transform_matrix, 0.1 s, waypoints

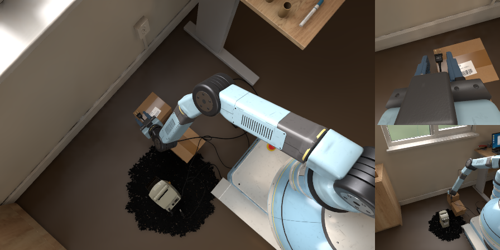R 843 215 250, 79 -7 -61, -9 -100 0, 40. Camera 538 281 1764, 7 -12 -99, -76 -65 2
matrix: 0.612 -0.091 0.786 0.843 -0.055 -0.996 -0.073 0.215 0.789 0.001 -0.614 0.250; gripper: 0.040

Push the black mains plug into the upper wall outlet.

matrix: 0.609 -0.083 0.789 0.855 -0.045 -0.997 -0.070 0.214 0.792 0.007 -0.610 0.228; gripper: 0.036
